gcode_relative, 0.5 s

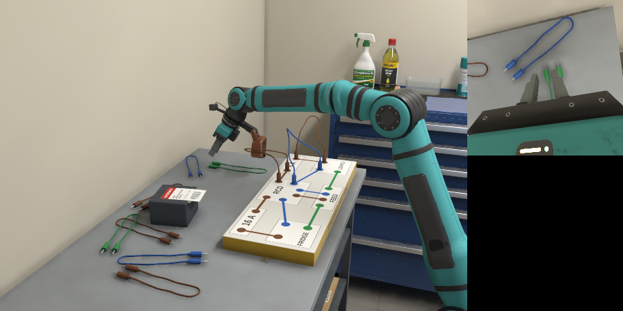R 736 -601 68, 46 -17 -87, -36 -93 0, 27. Base. Camera 721 1123 703, -3 -93 -35, -100 4 -1

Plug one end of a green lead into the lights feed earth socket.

G91 G1 X-0.5 Y0.4 Z-17.3 A0.1 B0.3 C0.8 S23.0
